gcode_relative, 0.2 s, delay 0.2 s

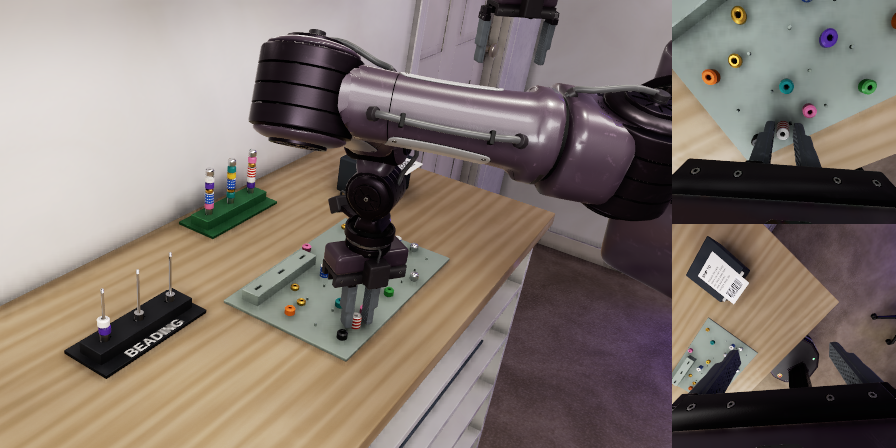R 555 -230 1209, 0 0 -100, -43 -90 0, 110. L 394 223 905, 0 0 -100, -26 -97 0, 23. Base. Camera -205 831 1509, 65 -59 -47, -62 -77 11

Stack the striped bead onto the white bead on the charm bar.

T2 G91 G1 X0.0 Y0.0 Z0.0 A0.0 B0.0 C0.0 S0.0
